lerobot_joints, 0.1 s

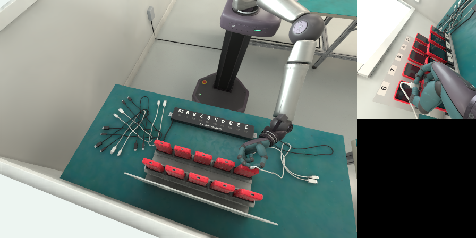R joints -40 91 -31 48 94 -54 64, 812 186 154, 99 12 12, 14 -98 -16, 2, tips 19 34 107, 22 56 110, 7 45 63, -10 43 56, -22 42 51. Torso joints 748. Base. Camera 985 17 754, -41 -21 -89, -35 93 -6
{"j1.pos": -39.9, "j2.pos": 90.6, "j3.pos": -30.7, "j4.pos": 47.6, "j5.pos": 94.1, "j6.pos": -54.3, "j7.pos": 64.3, "grip.pos": 2, "thumb_x.pos": 19.4, "thumb_y.pos": 33.9, "thumb_z.pos": 107.0, "index_x.pos": 21.6, "index_y.pos": 55.7, "index_z.pos": 109.5, "middle_x.pos": 6.6, "middle_y.pos": 45.3, "middle_z.pos": 62.8, "ring_x.pos": -9.8, "ring_y.pos": 42.9, "ring_z.pos": 56.2, "little_x.pos": -21.9, "little_y.pos": 42.0, "little_z.pos": 51.1, "t1.pos": 747.7, "forward.pos": 0.0, "left.pos": 0.0, "turn_left.pos": 0.0}

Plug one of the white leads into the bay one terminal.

{"j1.pos": -39.9, "j2.pos": 89.9, "j3.pos": -29.8, "j4.pos": 47.9, "j5.pos": 95.1, "j6.pos": -54.6, "j7.pos": 62.4, "grip.pos": 0, "thumb_x.pos": 19.9, "thumb_y.pos": 47.7, "thumb_z.pos": 99.1, "index_x.pos": 20.7, "index_y.pos": 43.0, "index_z.pos": 100.9, "middle_x.pos": 6.6, "middle_y.pos": 44.6, "middle_z.pos": 62.5, "ring_x.pos": -9.9, "ring_y.pos": 43.1, "ring_z.pos": 56.1, "little_x.pos": -21.6, "little_y.pos": 42.0, "little_z.pos": 51.2, "t1.pos": 747.7, "forward.pos": 0.0, "left.pos": 0.0, "turn_left.pos": 0.0}
